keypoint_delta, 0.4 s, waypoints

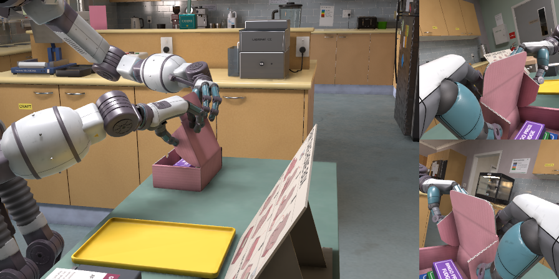R -76 330 1299, 30 75 58, 76 -56 33, 46, tips 22 25 153, 30 92 155, 6 91 155. L -28 328 1465, -9 76 -65, -44 56 71, 46, tips 22 -25 153, 30 -92 154, 6 -92 154. Base. Camera 1269, 0 26 97, 100 2 0

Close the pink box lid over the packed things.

R481522499516491509495484514t501500500i500499499 L486522512506491483486485491t501500499i501502500m500500500 B500500500
